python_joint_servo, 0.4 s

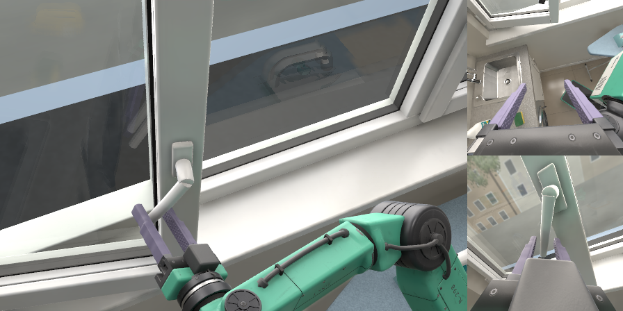R joints 140 21 -111 82 -128 98 -66, 581 -184 1441, 74 -66 -12, -62 -60 -50, 36. L joints 40 118 11 105 -34 95 -25, 282 211 1427, 43 -41 -80, -78 -62 -10, 80. Torso joints 872. Camera 388 223 2154, 13 -60 -79, -95 -32 8
right.servo_j([2.445, 0.358, -1.944, 1.431, -2.242, 1.708, -1.147])
right.gripper.move(0.036)
left.servo_j([0.696, 2.052, 0.195, 1.827, -0.597, 1.660, -0.431])
left.gripper.move(0.080)
torso.move(0.872)

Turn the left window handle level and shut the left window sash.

right.servo_j([2.440, 0.358, -1.947, 1.419, -2.245, 1.698, -1.154])
right.gripper.move(0.000)
left.servo_j([0.695, 2.052, 0.195, 1.827, -0.597, 1.660, -0.431])
